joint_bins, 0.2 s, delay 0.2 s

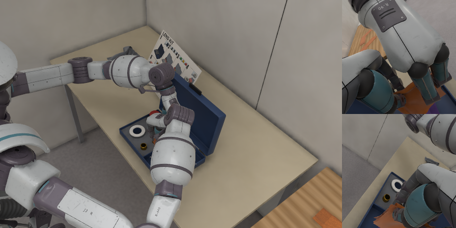R joints 89 68 -53 114 110 -75 -47, 601 -263 203, 3 1 -100, 4 100 1, 0, tips 22 48 152, 30 68 154, 6 69 154. L joints 102 6 -66 84 86 -75 -21, 678 -268 202, -4 0 -100, 5 100 0, 0, tips 23 -48 152, 30 -68 154, 6 -66 153. Torso joints 416. Base. Camera 63 -968 1263, 46 53 -72, 77 -64 2

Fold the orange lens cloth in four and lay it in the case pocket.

123 137 130 121 135 126 112 0 128 128 128 128 128 128 128 128 128 132 116 121 114 129 135 128 0 128 128 128 128 128 128 128 128 128 129 128 128 128
